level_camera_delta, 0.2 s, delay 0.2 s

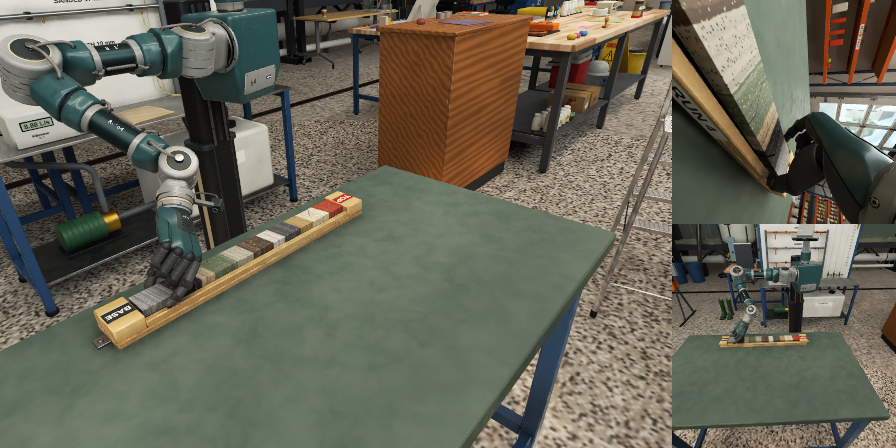R -310 465 610, -48 73 -49, 72 1 -69, 38, tips 15 10 125, 15 81 125, 6 45 64, -10 42 56, -22 41 51. Base. Camera 504, -1 49 87, 100 3 0

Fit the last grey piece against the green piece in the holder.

R501500499500500500511t500493500i500509500m500499510r500498506l501498507 B500500500
